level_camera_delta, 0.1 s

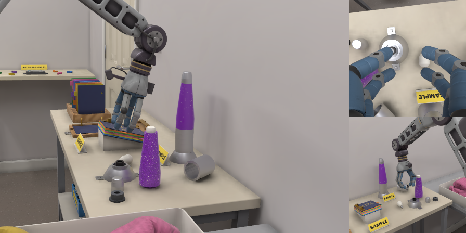R -137 295 1190, -28 96 -8, -26 0 97, 41, tips 18 -29 147, 18 28 146, -18 28 146, -18 -28 146. Camera 439, 1 22 98, 100 -4 0

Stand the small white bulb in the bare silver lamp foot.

R516544540499501503501t500500500i500501500m500501500r500499500
